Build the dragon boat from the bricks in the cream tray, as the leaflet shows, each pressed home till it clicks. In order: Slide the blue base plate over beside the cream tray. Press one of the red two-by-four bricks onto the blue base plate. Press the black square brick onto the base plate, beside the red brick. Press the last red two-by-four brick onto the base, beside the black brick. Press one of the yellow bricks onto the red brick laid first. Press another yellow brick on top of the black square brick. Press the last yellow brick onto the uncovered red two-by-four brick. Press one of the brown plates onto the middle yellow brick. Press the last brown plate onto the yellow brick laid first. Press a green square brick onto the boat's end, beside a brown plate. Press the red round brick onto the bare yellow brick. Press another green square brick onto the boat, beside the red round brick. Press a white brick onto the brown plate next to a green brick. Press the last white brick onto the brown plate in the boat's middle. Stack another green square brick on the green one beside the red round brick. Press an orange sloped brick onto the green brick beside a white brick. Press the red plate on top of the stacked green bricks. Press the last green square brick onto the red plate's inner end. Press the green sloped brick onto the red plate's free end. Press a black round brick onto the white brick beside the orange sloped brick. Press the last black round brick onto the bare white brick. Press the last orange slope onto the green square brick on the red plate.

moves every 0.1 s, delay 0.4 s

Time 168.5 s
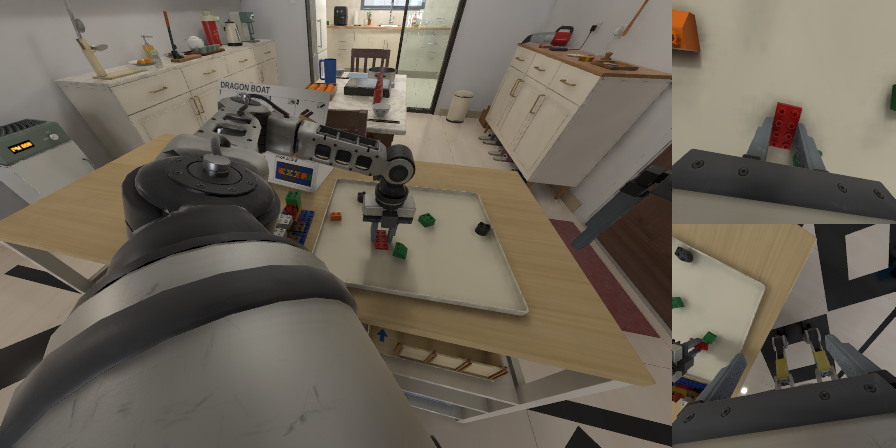C544 R576549279500600500547500412110e592504209 L529610348499600500600501493031e459539353 E562544

L472453511500501500500
L458463516500502500500
L447476520499502500500
L442488522499502500500e449485472
L441495523e455488469
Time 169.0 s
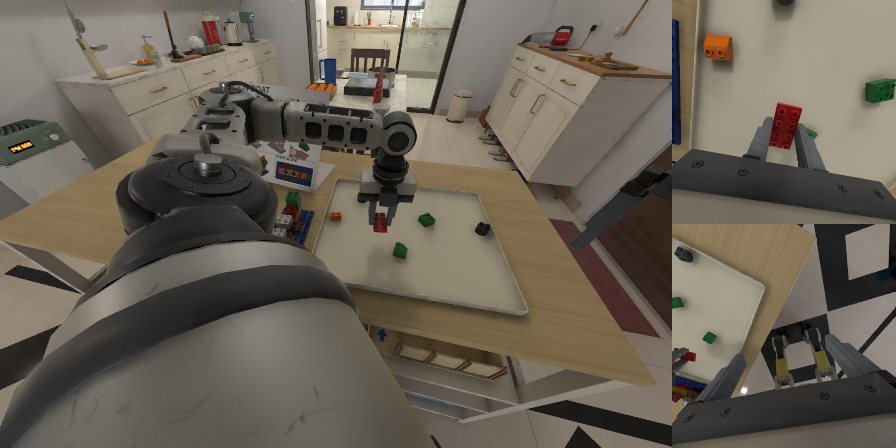C544 R576549279500600500547500412110e592504209 L524593350500600501600500493031e454535352 E562544

L441499523500501500500e459491467
L441500523500502501500e466490468
L444500521e472491470
L453502518
L465506514501501500500
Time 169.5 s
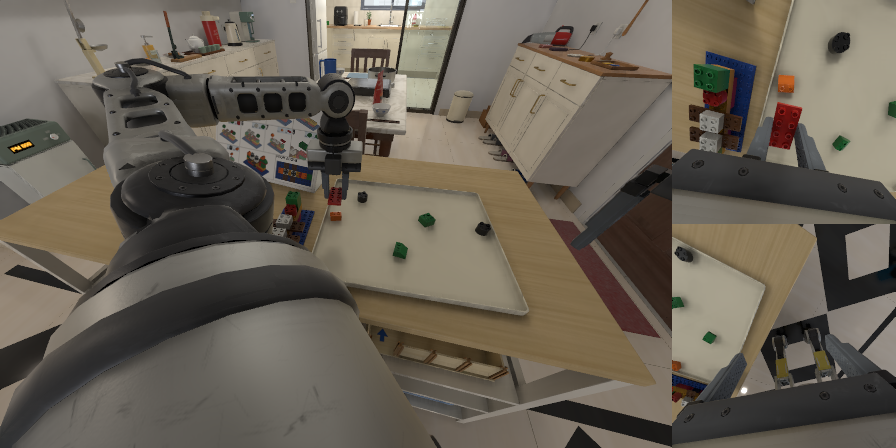C544 R576549279500600500547500412110e592504209 L496584361501600500599499490031e429526339 E562544

L478508509
L490508504
L498506501
L501505500
L501504500
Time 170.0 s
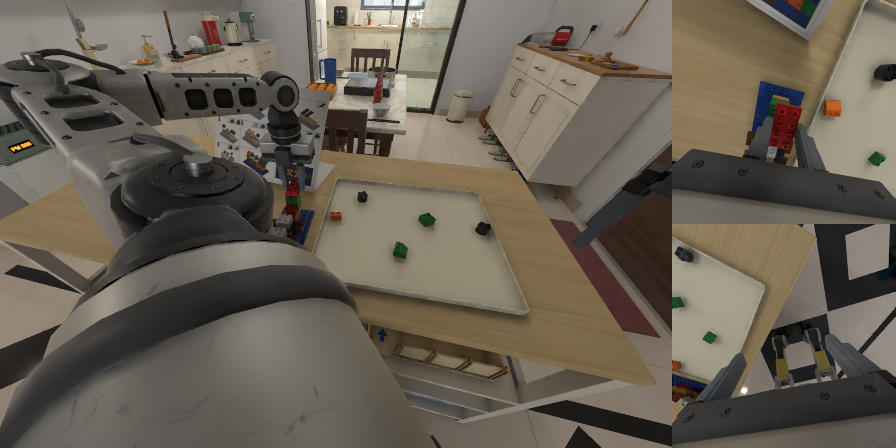C544 R576549279500600500547500412110e592503209 L471585370501600500599499487031e416522325 E562544

L501503500
L500502500
L500502500
hold
hold
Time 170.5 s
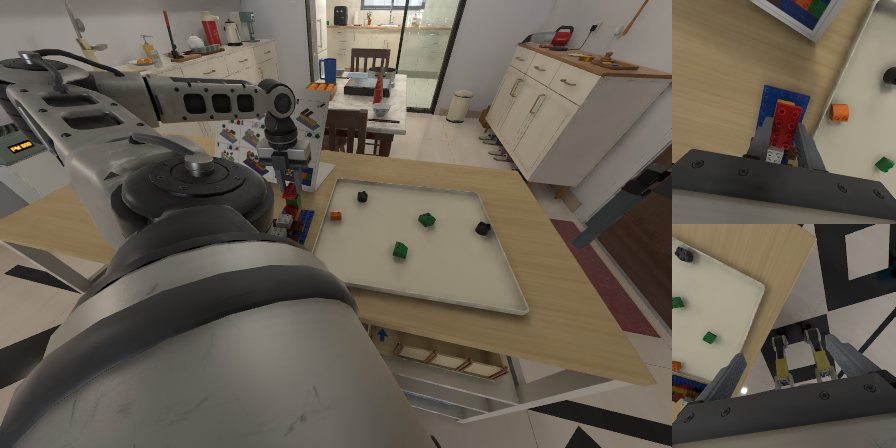C544 R576549279500600500547500412110e592503209 L470588371500600500599500487031e416522324 E562544

hold
L500500500500501500500
L500501500500502500500
L500502500
L500503500
L500504500
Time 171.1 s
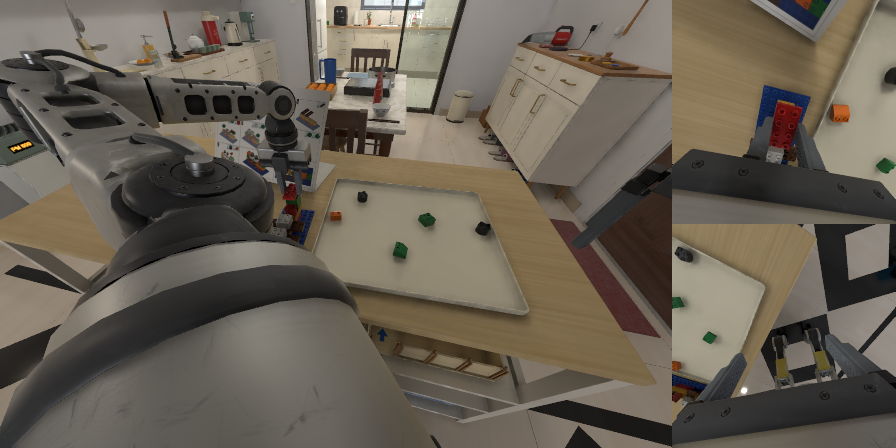C544 R576549279500600500547500412110e592503209 L470589371500600500599500487031e416522324 E562544

L500505500
L500506499
L500508499
L500509499
L500510499
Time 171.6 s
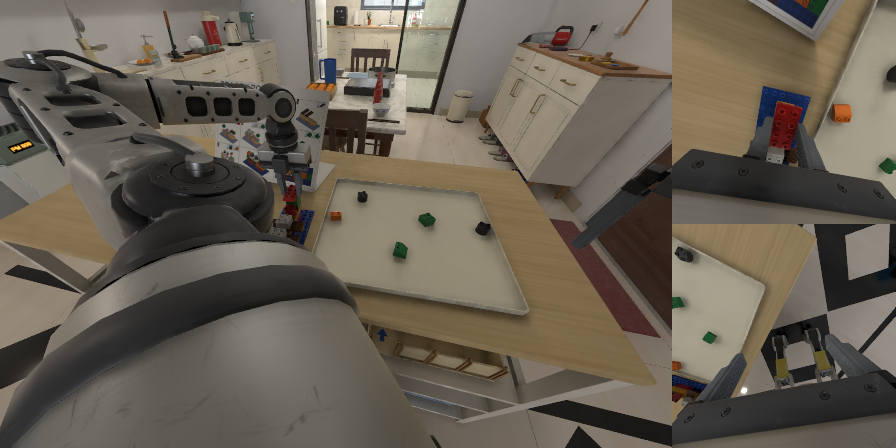C544 R576549279500600500547500412110e592503210 L470590371501600501599500485031e416522325 E562544

L500513499
L500515499
L500501501
L500501500
hold
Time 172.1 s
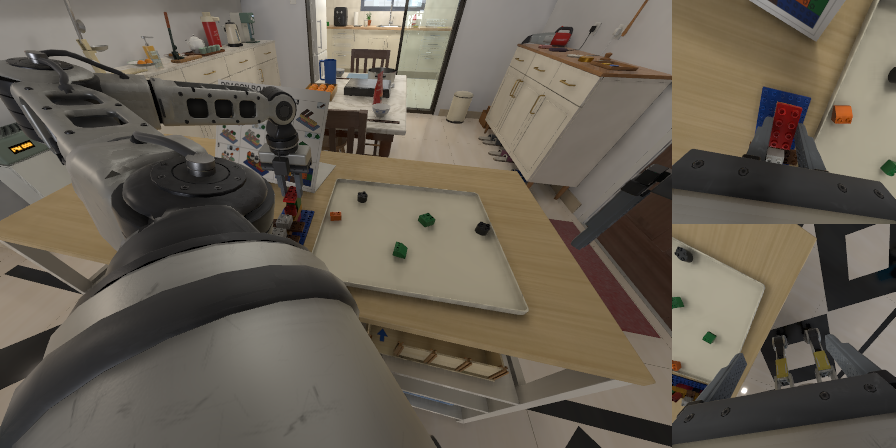C544 R576549279500600500547500412110e592504210 L470591371500600501599500486031e416522325 E562544

hold
hold
hold
L500500500500500500500
hold
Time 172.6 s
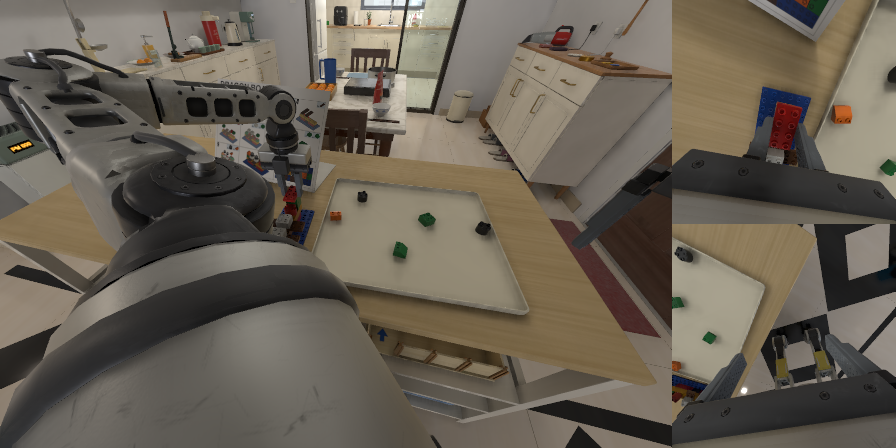C544 R576549279500600500547500412110e592503210 L470591371501600501599500485031e416522325 E562544

hold
hold
L500500500500500500511
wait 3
L501498500500501500500
L507488499499503500500
L517480498499506500500
L536485497500511500500
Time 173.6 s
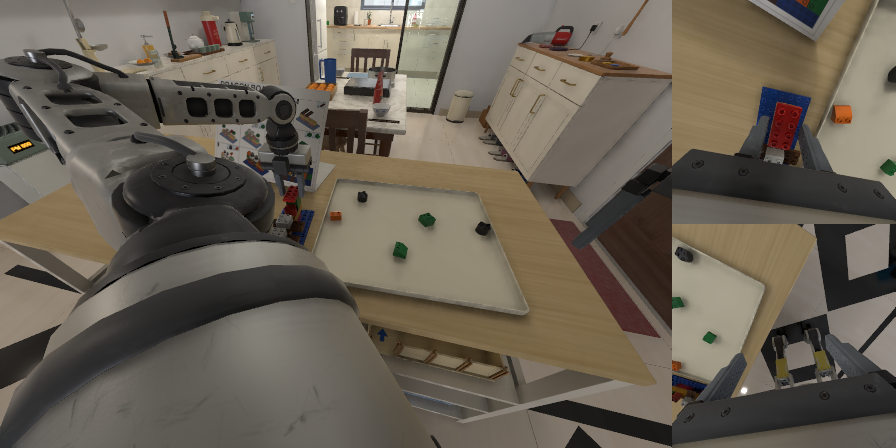C544 R576549279500600500547500412110e592503209 L470591371501600501599500485042e416521325 E562544

L552494496500516500500
L561499496499518500500
L562500496500518500500
L562500496500518500500
L562500496500517500500
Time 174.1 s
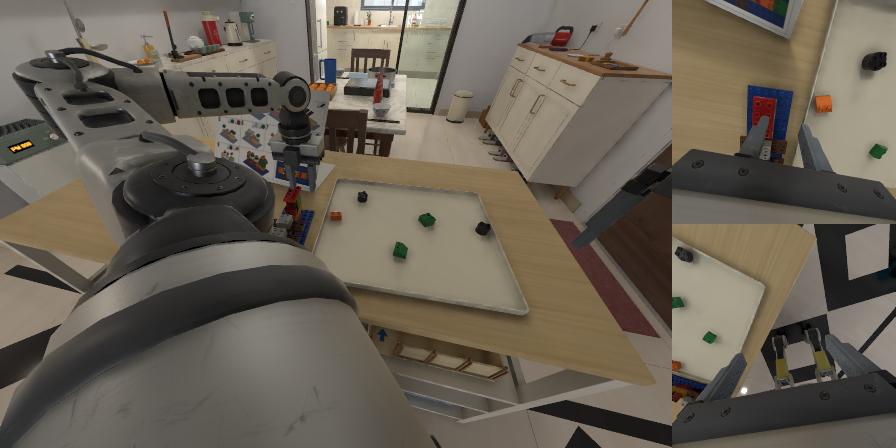C544 R576549279500600500547500412110e592503210 L481585370501600500596499473042e419522329 E562544

L563501495500517500500
L562502495500518500500
L562503496500518500500e557512516
L562505496500518500500
L562509496501518499500
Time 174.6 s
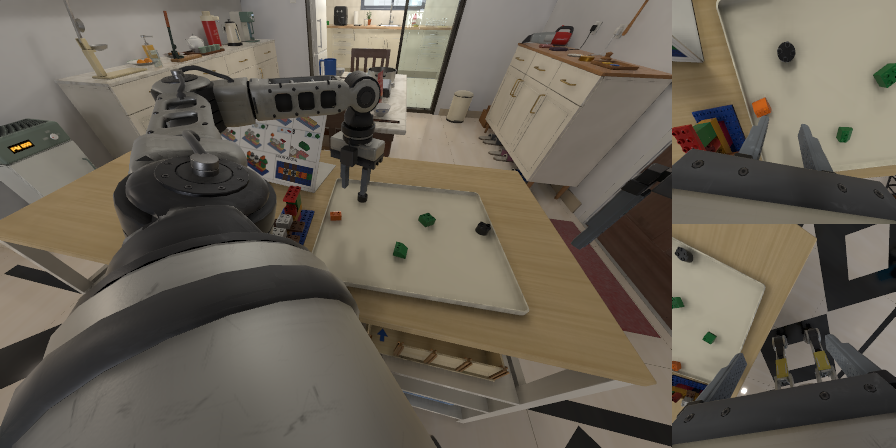C544 R576549279500600500547500412110e592503209 L514585368500600499583500444042e442530347 E562544

L558516495500518499500
L551524496500517499500
L542530497501515500500
L526531499501512500500
L512528500501509499500
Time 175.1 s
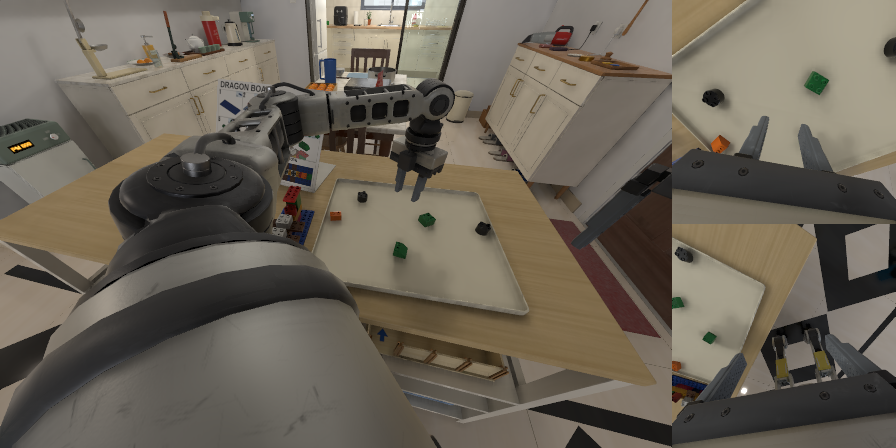C544 R576549279500600500547500412110e592503209 L547588365500600499559499419042e473537355 E562544

L503518501500505499500
hold
L500501501
hold
hold
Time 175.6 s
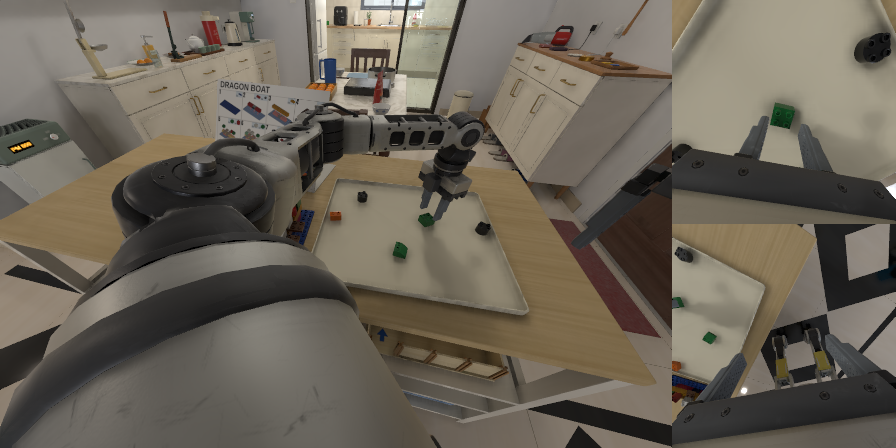C544 R576549279500600500547500412110e592503209 L563602364499600499539500408042e492543352 E562544

hold
L500501500
L500504501501500500500
L500507503
L500510502501499499500
L500511501
L500509500500500500500
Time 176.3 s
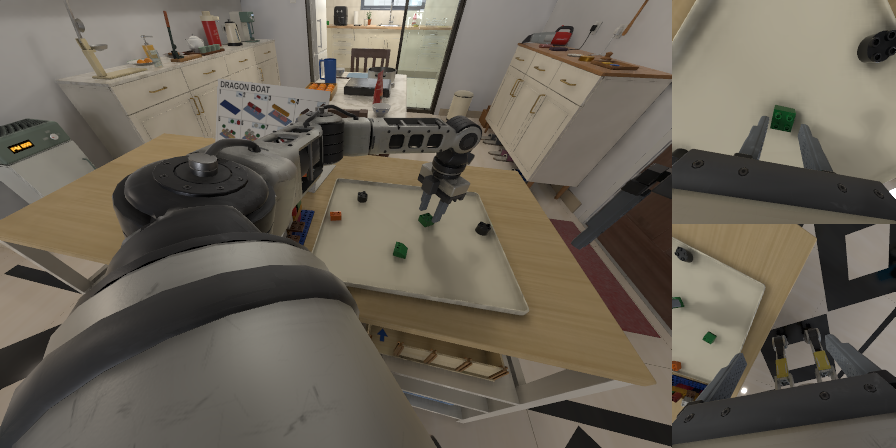C544 R576549279500600500547500412110e592503209 L563603364500600499539499408042e492544352 E562544

L500507500
hold
L500502500
hold
hold
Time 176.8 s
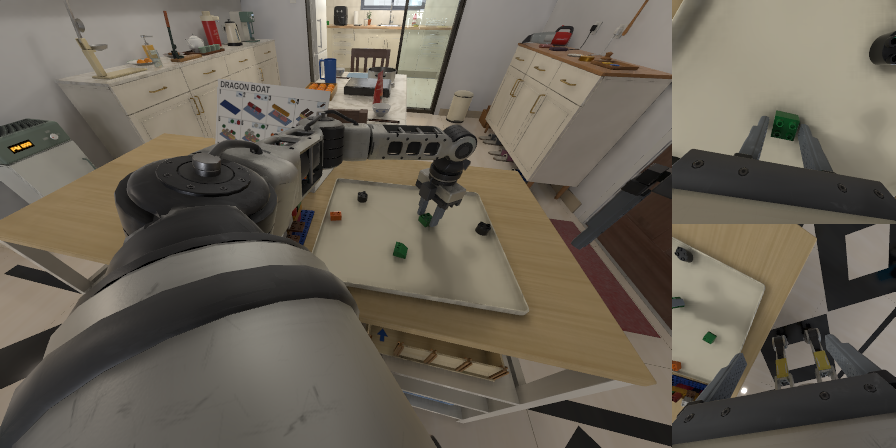C544 R576549279500600500547500412110e592503209 L563608365500600500539500408042e492546351 E562544

L500500500500500500460
L500500500500500500460
L500500500500500500469
hold
L500497500
L500483500500499500500e497491502
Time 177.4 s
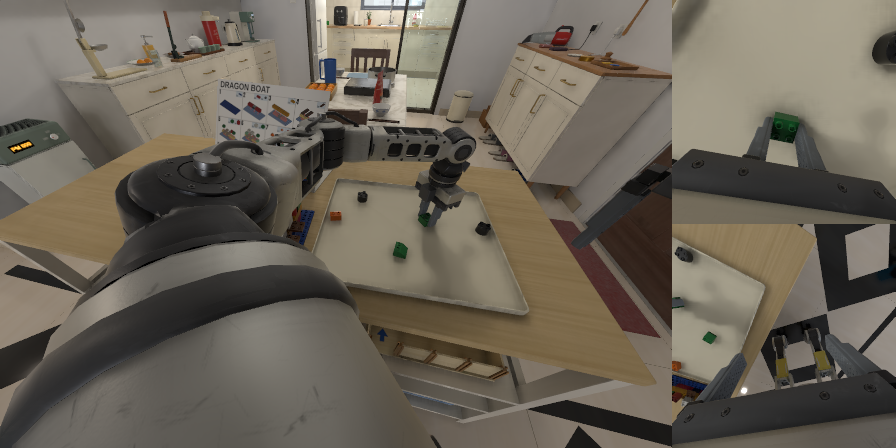C544 R576549279500600500547500412110e592503209 L563609365500600500539500408031e492546351 E562544

L498467500500497500500e495484504
L487455500500491500500
L474451501500485500500
L458457501499483500500
L446468501499482500500
L438480501499481501500
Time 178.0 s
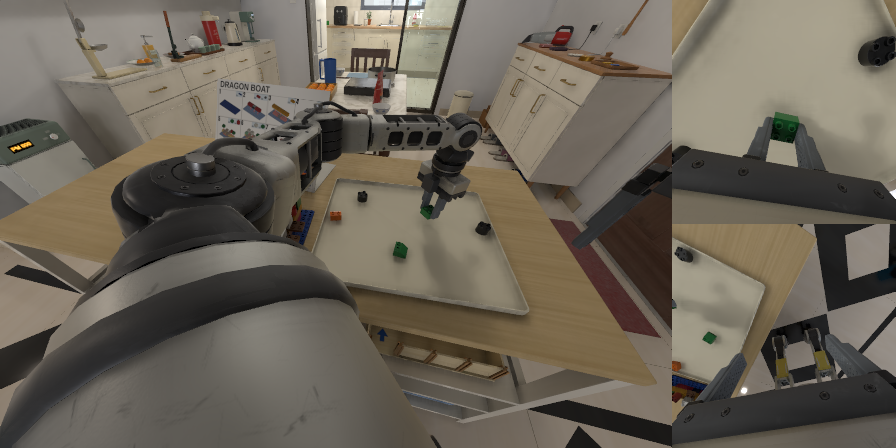C544 R576549279500600500547500412110e592503209 L562599365500600500543500409031e491543352 E562544

L435488501499481501500
L434494502499482501500
L434497502500482500500
L434500501500482500500
L434500501499481501500
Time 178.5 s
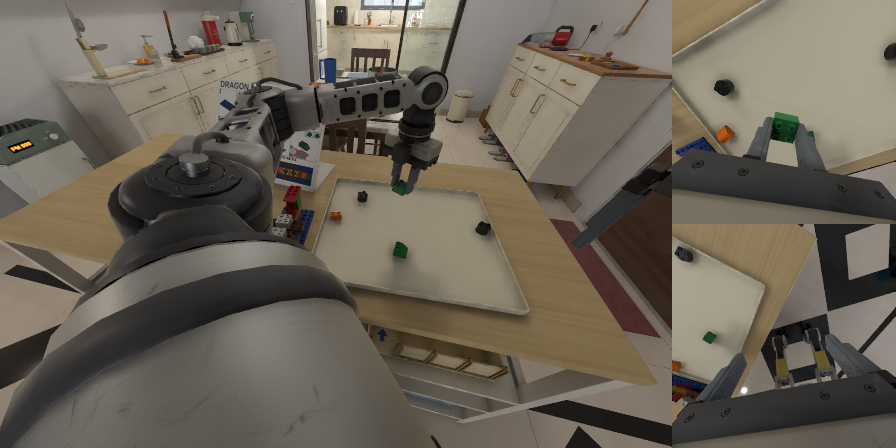C544 R576549279500600500547500412110e592503209 L536581366501600501569500428031e468535354 E562544

L434500501499481501500e447485466
L435500502500482500500e452487462
L437500501500483500500e459490461
L442501501499484500500
L455504501500487500500
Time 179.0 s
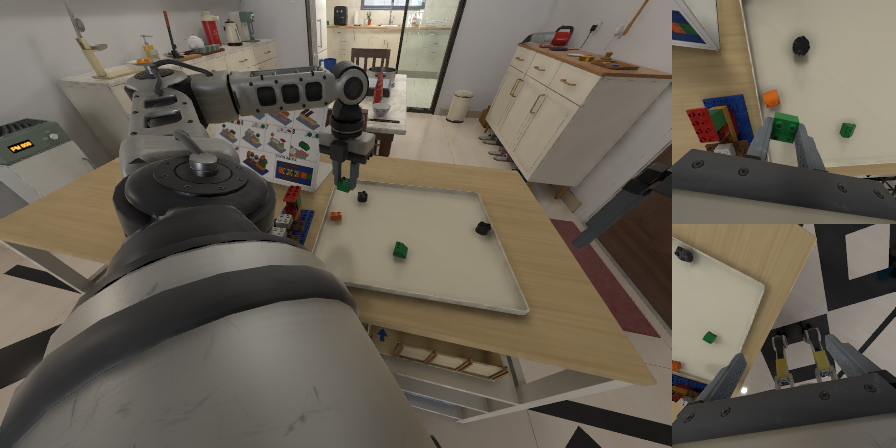C544 R576549279500600500547500412110e592503209 L501580366500600500589500455031e436528344 E562544

L468507501500490501500
L483508501500495501500
L494507500
L500505500
L501504500
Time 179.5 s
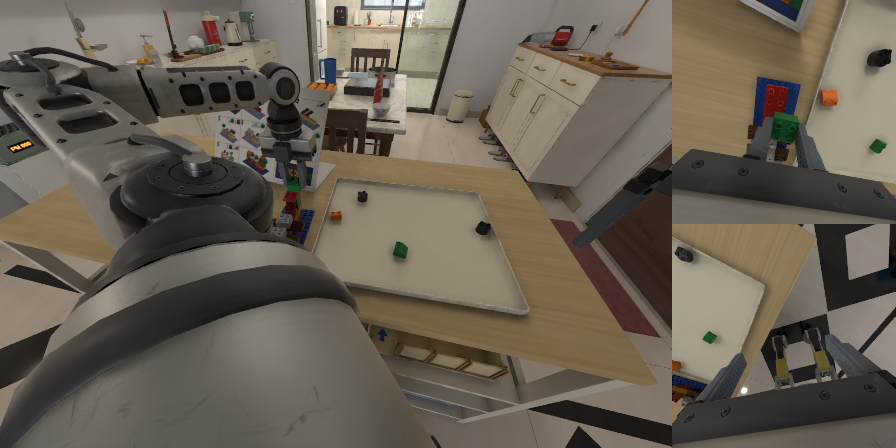C544 R576548279500600500547500412110e592503210 L472581367501600500598499482031e415522324 E562544

L501504500
L500503500
L500502500
hold
L500501500
